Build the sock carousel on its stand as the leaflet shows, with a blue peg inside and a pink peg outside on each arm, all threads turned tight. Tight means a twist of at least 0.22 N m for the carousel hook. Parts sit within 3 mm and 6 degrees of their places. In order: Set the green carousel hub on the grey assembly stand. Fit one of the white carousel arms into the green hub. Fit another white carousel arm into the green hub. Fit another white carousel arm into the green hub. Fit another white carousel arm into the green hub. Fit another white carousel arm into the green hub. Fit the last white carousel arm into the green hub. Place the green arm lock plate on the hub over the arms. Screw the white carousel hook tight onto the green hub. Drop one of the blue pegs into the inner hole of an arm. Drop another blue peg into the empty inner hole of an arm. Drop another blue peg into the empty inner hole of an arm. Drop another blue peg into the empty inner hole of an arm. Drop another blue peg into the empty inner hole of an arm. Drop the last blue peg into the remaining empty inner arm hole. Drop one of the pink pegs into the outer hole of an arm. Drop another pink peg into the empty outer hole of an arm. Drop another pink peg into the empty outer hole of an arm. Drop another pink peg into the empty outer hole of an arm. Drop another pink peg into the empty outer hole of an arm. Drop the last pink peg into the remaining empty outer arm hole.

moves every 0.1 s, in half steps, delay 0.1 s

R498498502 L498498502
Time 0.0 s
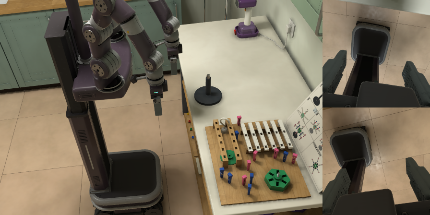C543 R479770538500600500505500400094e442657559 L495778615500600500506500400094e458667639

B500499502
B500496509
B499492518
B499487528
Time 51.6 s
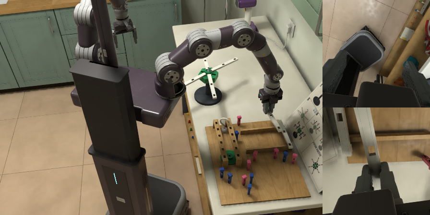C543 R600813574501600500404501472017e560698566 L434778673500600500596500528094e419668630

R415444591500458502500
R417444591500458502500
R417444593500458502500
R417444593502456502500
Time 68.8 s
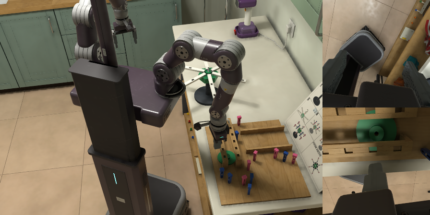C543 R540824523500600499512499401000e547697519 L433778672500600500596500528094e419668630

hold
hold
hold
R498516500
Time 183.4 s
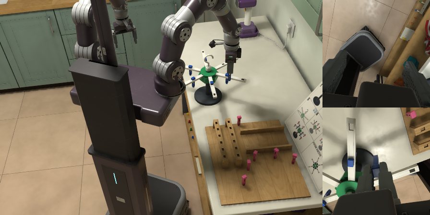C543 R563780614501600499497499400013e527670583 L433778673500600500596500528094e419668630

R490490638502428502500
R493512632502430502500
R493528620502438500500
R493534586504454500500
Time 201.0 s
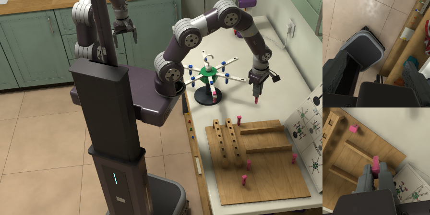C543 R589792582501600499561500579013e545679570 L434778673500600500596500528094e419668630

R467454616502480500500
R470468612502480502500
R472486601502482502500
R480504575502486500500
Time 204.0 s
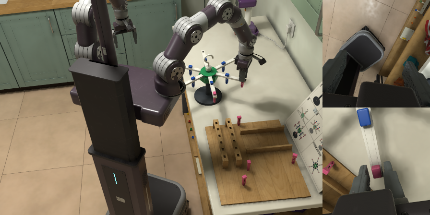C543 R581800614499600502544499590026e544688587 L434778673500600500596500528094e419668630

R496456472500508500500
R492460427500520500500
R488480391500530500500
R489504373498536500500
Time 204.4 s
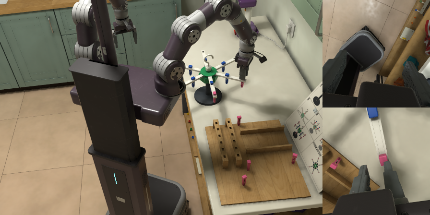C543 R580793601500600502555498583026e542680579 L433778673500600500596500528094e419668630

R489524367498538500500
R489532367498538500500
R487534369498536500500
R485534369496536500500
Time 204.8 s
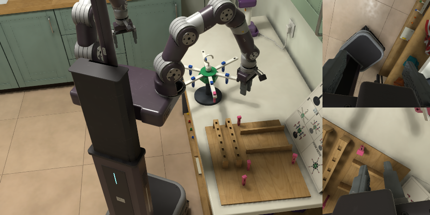C543 R578798577500600502573498568026e546680564 L434778673500600500596500528094e419668630

R485534367496538500500e526514425 Le500502500
R487534367496538500500
R487534367498538500500
R487534367498538500500
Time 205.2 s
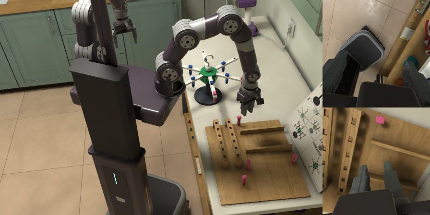C543 R576806550500600501589499546026e550684547 L433778673500600500596500528094e419668630

R487534367496538500500
R487536367496538500500
R489536373496536500500
R489540381496532500500
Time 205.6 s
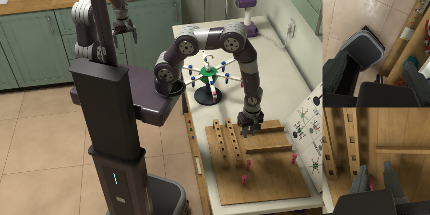C543 R574814519500600501599500517026e551691528 L434778672500600500596500528094e419668630

R489538403496526500500
R494532434498518500500
R496522462498512500500
hold
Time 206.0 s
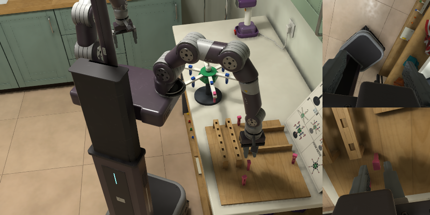C543 R573821505500600501600500504026e550699517 L434777672500600500596500528094e419668630

hold
R498498500
hold
R498508500
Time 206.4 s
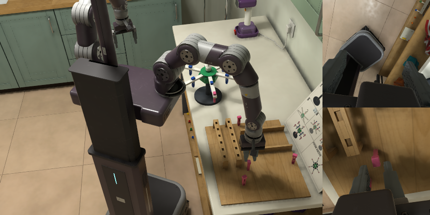C543 R573822504500600500600500502026e550699517 L433778673500600500596500528094e419668630

R498524500
R498532500498498498500
R498532500
R498522502
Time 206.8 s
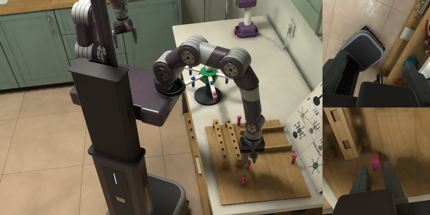C543 R573827503501600499600499503026e552704516 L434778672500600500596500528094e419668630

R498508500500500500500
R498500500
hold
R498498500500500500474
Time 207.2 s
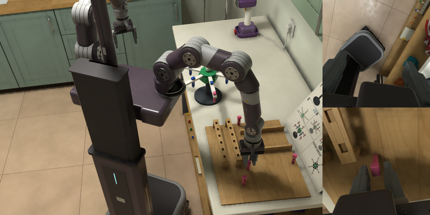C543 R573829504500600499600500503026e552705516 L433778672500600500596500528094e419668630

hold
hold
hold
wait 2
R498478502
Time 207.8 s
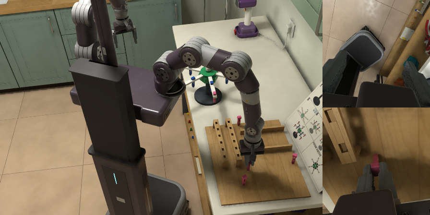C543 R573829504500600499600500503013e552705516 L434778672500600500596500528094e419668630

R498454504
R495424514500498500500
R490404529500494500500
R482406563502488500500
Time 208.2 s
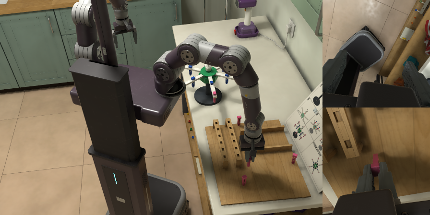C543 R572818505501600499600499504013e548692520 L434778672500600500596500528094e419668630

R475422595502482502500
R468436612502478502500
R465444618502478502500
R461448620502476502500
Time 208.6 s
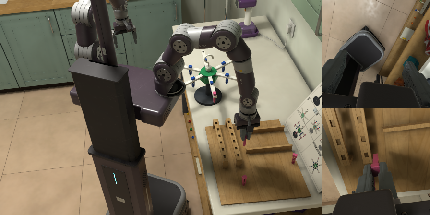C543 R567802525501600498599499517013e542677536 L434778672500600500596500528094e419668630

R459452622502476502500
R455452620504476502500
R453452618504476502500
R451450617504476502500
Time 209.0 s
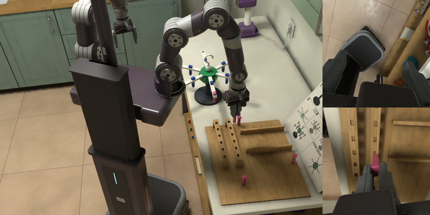C543 R558790553501600498594500535013e532668553 L433778673500600500596500528094e419668630

R451452617504476502500
R449452617504476502500
R445456615504476502500
R441470617504474502500
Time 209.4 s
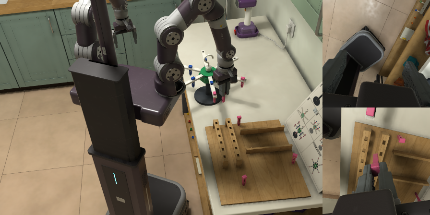C543 R548780578502600499586499551013e519661564 L433778673500600500596500528094e419668630

R439486619504474502500
R437496619504474502500
R433500618504474504500
R431500618504474504500
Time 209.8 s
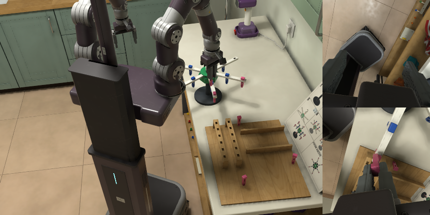C543 R535779603502600499575499566013e512661576 L433778673500600500596500528094e419668630

R429498616502474502500
R425500614502476502500
R424502612504476502500
R422508612504474504500
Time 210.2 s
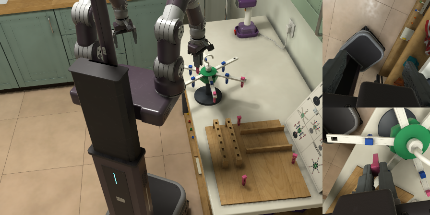C543 R522779624502600499564500577013e505665589 L433778673500600500596500528094e419668629

R422514610504474504500
R424520600502476502500
R431522588502480502500
R448524563502484502500
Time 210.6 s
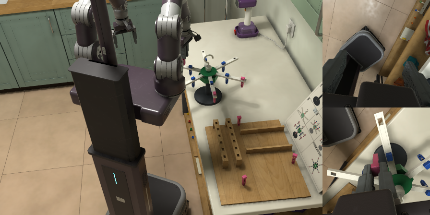C543 R506782646501600499549500587013e498673602 L433778673500600500596500528094e419668629

R468524540504490502500
R485516517
R494506504502498500500
hold
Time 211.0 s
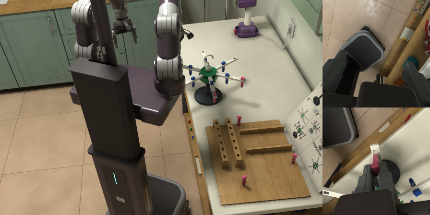C543 R500786653500600500544500590013e496677607 L433778673500600500596500528094e419668629

R500498498
hold
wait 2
R502498496
hold
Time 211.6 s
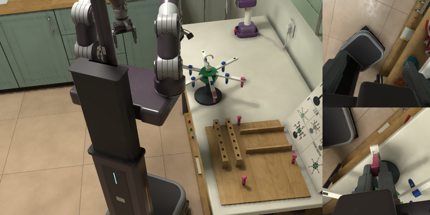C543 R500786653500600500544500590013e496676607 L433778673500600500596500528094e419668629

hold
hold
R500502498
R498508498
R498514498
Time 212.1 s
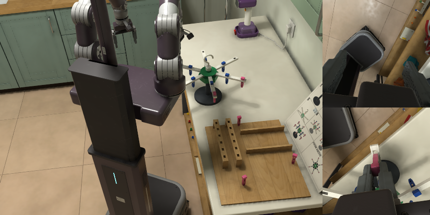C543 R500787653500600500544500590013e496677607 L433778673500600500596500528094e419668629

R500518498
R500528498
R500538498
R500542498
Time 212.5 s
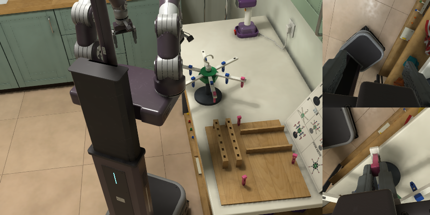C543 R500792653500600500544500590013e496681610 L433778673500600500596500528094e419668629

R500540498
R500530498
R500520498
hold
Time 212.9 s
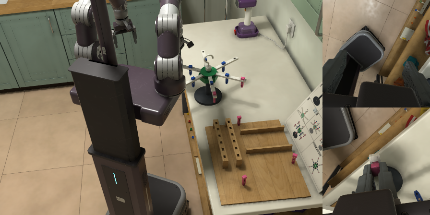C543 R500800653500600500544500590013e497686613 L433778673500600500596500528094e419668629

hold
hold
R500498498500500500513
hold
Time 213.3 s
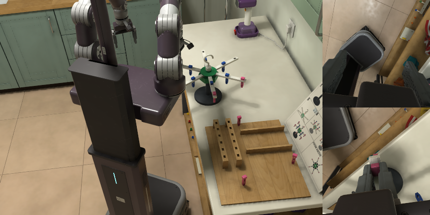C543 R500801653500600500544500590015e497686613 L433778673500600500596500528094e419668629

hold
hold
R500488496
R502468496
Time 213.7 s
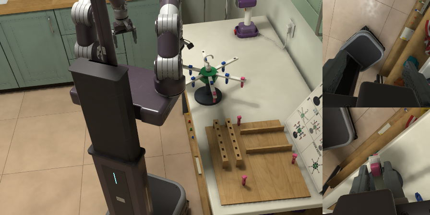C543 R500799653500600500544500590026e497685613 L433778673500600500596500528094e419668629

R515458475500510500500
R540462438500526500500
R557472405500538500500
R568482388500544500500
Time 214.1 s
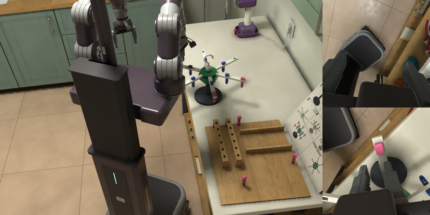C543 R507793642500600501557499582026e501676604 L433778673500600500596500528094e419668629

R569490382498546500500
R567496380498548500500
R565500379498548500500
R563500377496548500500
